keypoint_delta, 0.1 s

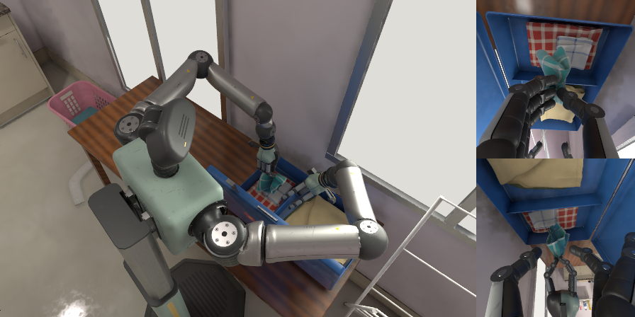R 250 1190 751, -40 85 35, -68 -1 -73, 44, tips 0 -32 145, 23 102 129, 0 30 146, -23 102 129. L 135 1223 851, 15 98 -13, 67 0 74, 0, tips 0 11 145, 23 -6 146, 0 -7 146, -23 -6 145. Base. Camera 1452, 0 80 60, 100 0 0

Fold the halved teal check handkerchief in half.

R498508501493495502500496508t500500500i500500500m500500500r500500500 L501489504503499498503500498t500497499i500500500m500504498r500499501 B500500500
